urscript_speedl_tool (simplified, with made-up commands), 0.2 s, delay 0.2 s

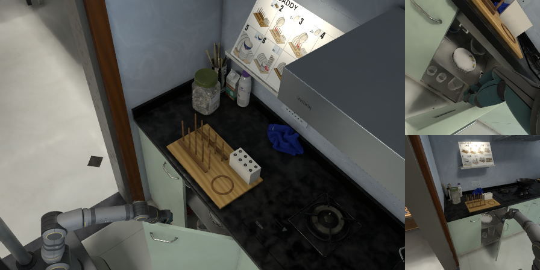R -158 1583 828, -7 100 -4, 88 8 46, 0, tips 13 35 104, 18 43 106, 3 41 105. Base. Camera 2323, 0 77 64, 100 0 0

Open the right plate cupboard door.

speedl(in_tool([-0.174, -0.087, 0.009, 0.01, 0.03, 0.29]), a=5)
rq_move(255)
set_thumb([0.000, 0.000, 0.000])
set_index([0.000, 0.000, 0.000])
set_middle([0.000, 0.000, 0.000])
set_base([0.000, 0.000, 0.00])
